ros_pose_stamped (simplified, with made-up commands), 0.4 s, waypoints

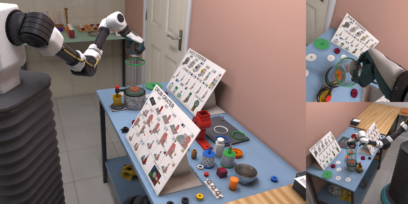R 587 -380 310, 1 -3 -100, 50 -87 3, 6, tips 18 30 106, 19 57 108, 6 45 62, -10 43 56, -22 42 51. Base. Camera -923 -819 822, 87 19 -45, 24 -97 4
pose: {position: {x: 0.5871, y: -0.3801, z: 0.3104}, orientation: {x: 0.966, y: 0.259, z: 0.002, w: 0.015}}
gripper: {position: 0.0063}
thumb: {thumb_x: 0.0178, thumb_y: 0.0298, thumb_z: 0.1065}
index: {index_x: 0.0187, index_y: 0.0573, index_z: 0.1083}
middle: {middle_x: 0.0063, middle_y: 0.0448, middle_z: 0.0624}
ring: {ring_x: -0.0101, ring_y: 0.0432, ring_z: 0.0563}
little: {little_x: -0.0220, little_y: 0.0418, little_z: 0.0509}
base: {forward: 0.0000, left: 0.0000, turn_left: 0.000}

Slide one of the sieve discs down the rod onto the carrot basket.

pose: {position: {x: 0.5878, y: -0.3781, z: 0.2747}, orientation: {x: 0.966, y: 0.258, z: 0.002, w: 0.016}}
gripper: {position: 0.0000}
thumb: {thumb_x: 0.0175, thumb_y: 0.0316, thumb_z: 0.1050}
index: {index_x: 0.0196, index_y: 0.0518, index_z: 0.1056}
middle: {middle_x: 0.0063, middle_y: 0.0449, middle_z: 0.0624}
ring: {ring_x: -0.0102, ring_y: 0.0434, ring_z: 0.0562}
little: {little_x: -0.0216, little_y: 0.0418, little_z: 0.0509}
base: {forward: 0.0000, left: 0.0001, turn_left: 0.000}
